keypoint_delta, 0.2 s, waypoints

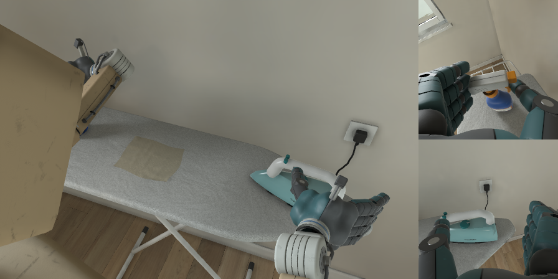R 306 621 467, 52 37 77, 81 5 -58, 156, tips 0 -97 180, 43 93 184, 14 93 184, -14 93 184, -43 93 184. L -454 630 883, -79 53 32, 52 30 80, 81, tips 0 59 180, 43 -48 184, 14 -48 184, -14 -48 184, -43 -48 184. Camera 1702, 2 69 72, 100 -2 0

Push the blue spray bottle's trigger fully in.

R501501499499497500500499502t500499500i500500500m500500500r500500500l500500500 L499501499488494480513508521t500474497i500513498m500515498r500515498l500513498
